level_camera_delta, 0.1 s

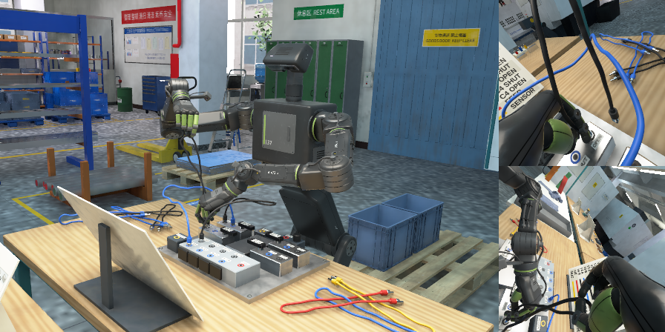R -184 256 1477, 5 95 -31, 39 -31 -87, 0, tips 17 34 107, 19 50 108, 7 45 63, -10 43 56, -22 42 51. L -123 526 1448, -13 96 26, 97 7 22, 0, tips 4 -56 116, 18 -34 115, 9 -59 126, -10 -43 56, -22 -42 51. Base. Camera 612, 1 23 97, 100 -3 0

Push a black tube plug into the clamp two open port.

R500500500t501508496i502492494m500500500r500500500l501499501 L501500501500500500500t514488494i503494505m496518491r500500500l501500500 B500500500
